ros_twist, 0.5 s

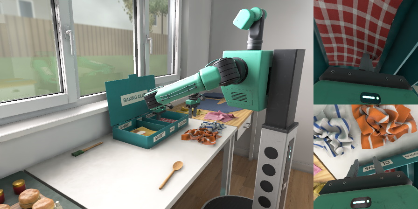R 436 11 102, 0 -1 -100, -4 100 -1, 44. L 669 129 28, 14 2 -99, -20 98 -1, 0. Base. Camera -438 1191 543, 70 -67 -24, -69 -73 0

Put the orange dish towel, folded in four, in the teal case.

right_twist: {linear: {x: -0.016, y: 0.012, z: -0.037}, angular: {x: 0.00, y: 0.00, z: -0.10}}
right_gripper: {position: 0.047}
left_twist: {linear: {x: -0.016, y: 0.066, z: 0.015}, angular: {x: 0.00, y: 0.00, z: 0.00}}
left_gripper: {position: 0.000}
cmd_vel: {linear: {x: 0.000, y: 0.000}, angular: {z: 0.000}}
